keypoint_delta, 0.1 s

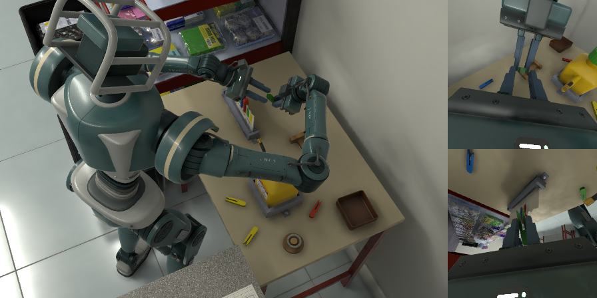R 193 1393 1027, -45 82 35, -30 23 -93, 15. L 151 1367 1034, 87 47 -17, -30 22 -93, 27. Base. Camera 1596, 1 86 52, 100 -1 0

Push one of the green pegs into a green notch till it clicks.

R500500500496504486505497514 L513507499501499499501499499 B500500500
